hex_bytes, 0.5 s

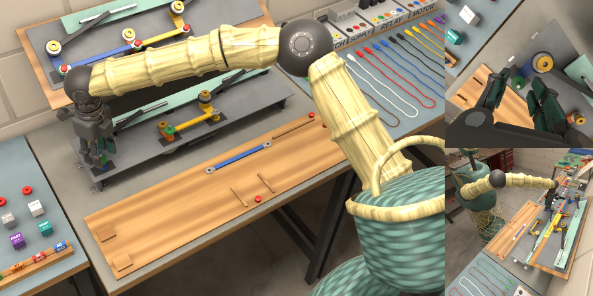R -282 982 846, 0 100 1, 46 -1 89, 45. Camera 1120, 2 75 66, 100 -3 0

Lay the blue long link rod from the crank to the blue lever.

511ACF6A67FA7F65EABC5
